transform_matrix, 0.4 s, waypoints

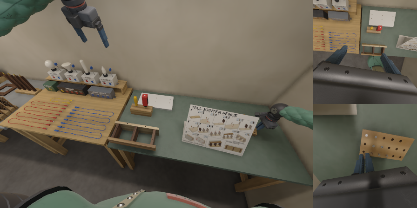R 653 -728 92, 1 0 -100, 100 1 1, 6. L 658 299 674, 26 0 -97, -26 -96 -7, 100. Base. Camera 141 2 860, 67 5 -74, 7 -100 0
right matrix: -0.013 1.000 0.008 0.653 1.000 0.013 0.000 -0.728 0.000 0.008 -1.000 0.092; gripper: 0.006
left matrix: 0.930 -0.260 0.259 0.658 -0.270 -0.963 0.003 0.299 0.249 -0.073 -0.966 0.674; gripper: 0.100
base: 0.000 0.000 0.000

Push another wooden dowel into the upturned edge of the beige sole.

right matrix: -0.012 1.000 0.017 0.745 1.000 0.012 -0.001 -0.643 -0.002 0.017 -1.000 0.168; gripper: 0.000
left matrix: 0.930 -0.261 0.259 0.659 -0.270 -0.963 0.003 0.299 0.248 -0.073 -0.966 0.673
